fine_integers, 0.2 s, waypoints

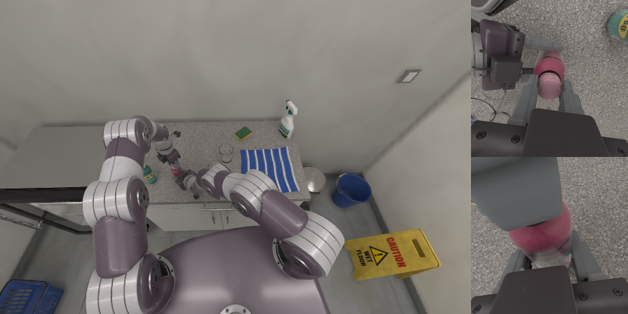R 555 178 52, 67 50 -54, 59 -80 0, 52. L 556 178 158, 0 0 -100, 73 69 0, 31. Camera 14 -13 937, 56 -11 -82, -20 -98 0
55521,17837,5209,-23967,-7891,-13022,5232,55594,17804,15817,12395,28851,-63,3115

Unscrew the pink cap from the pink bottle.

55502,17830,5197,-23970,-7881,-13034,4624,55586,17797,15707,6667,30704,60,2126
